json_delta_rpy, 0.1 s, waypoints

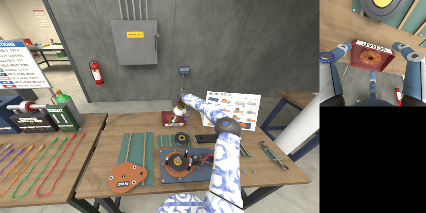R 706 3 113, 23 1 -97, 16 99 5, 104, tips 0 -62 147, 51 30 148, -51 30 148. Base. Camera 27 151 743, 80 0 -60, -1 -100 0

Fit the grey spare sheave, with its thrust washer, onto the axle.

{"arm": {"position": {"x": -108.3, "y": -23.3, "z": -4.7}, "rotation": {"roll": -0.8, "pitch": 12.1, "yaw": 22.4}, "grip": 0.82, "thumb": {"thumb_x": 0.0, "thumb_y": -4.4, "thumb_z": -0.2}, "index": {"index_x": 6.2, "index_y": 3.1, "index_z": -0.9}, "middle": {"middle_x": -6.2, "middle_y": 3.9, "middle_z": -0.9}}, "base": {"forward": -0.3, "left": 0.4, "turn_left": 0.0}}
